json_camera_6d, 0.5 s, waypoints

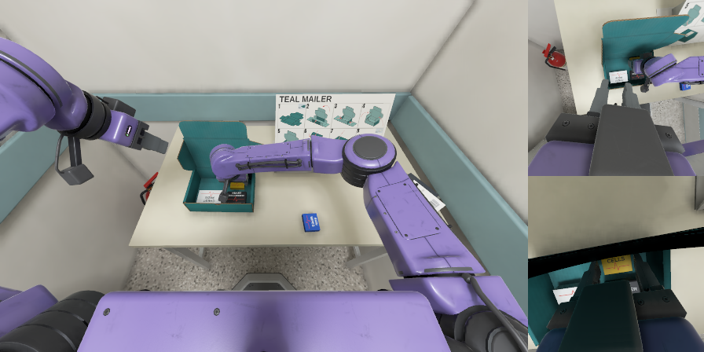R -105 21 680, 0 29 96, 100 1 -1, 62. L -247 -71 396, 15 13 98, 95 25 -18, 28. Base. Head 0 55. Camera 606, 0 -57 -82
{"right": {"position": [-0.105, 0.021, 0.680], "rotation": [0.014, -0.956, 0.292, 1.000, 0.013, -0.005], "gripper": 0.062}, "left": {"position": [-0.247, -0.071, 0.396], "rotation": [0.268, -0.960, 0.083, 0.951, 0.249, -0.180], "gripper": 0.028}, "base": [0.000, 0.000, 0.000], "head": [-0.001, 0.961]}

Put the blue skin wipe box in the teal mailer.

{"right": {"position": [-0.075, -0.059, 0.561], "rotation": [0.015, -0.956, 0.293, 1.000, 0.014, -0.006], "gripper": 0.062}, "left": {"position": [-0.233, -0.064, 0.401], "rotation": [0.297, -0.951, 0.086, 0.940, 0.275, -0.202], "gripper": 0.028}, "base": [0.000, 0.000, 0.000], "head": [0.000, 0.961]}
